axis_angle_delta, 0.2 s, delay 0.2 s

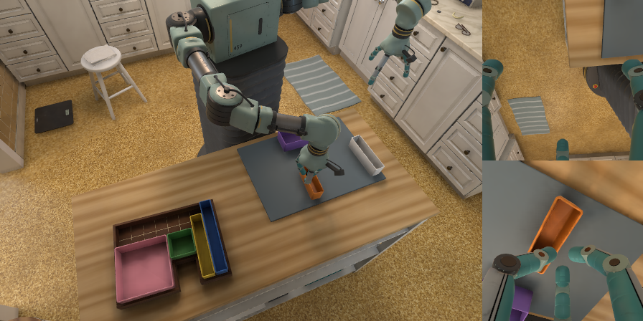R 591 -53 94, 0 0 -100, -26 -97 0, 18, tips 0 -17 147, 15 8 146, -14 8 146. L 424 400 224, 0 0 -100, 26 -97 0, 142, tips 0 82 147, 71 -41 147, -71 -41 147. Base. Camera 917 -504 945, -48 28 -83, 51 86 -1

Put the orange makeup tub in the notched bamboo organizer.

right position: 0.1 0.2 -3.2; index: 0.0 0.0 0.0; middle: 0.0 0.0 0.0
left position: 0.0 0.0 0.0; rotation: 1.00 0.08 0.03 0.1
base: 0.0 0.0 0.0
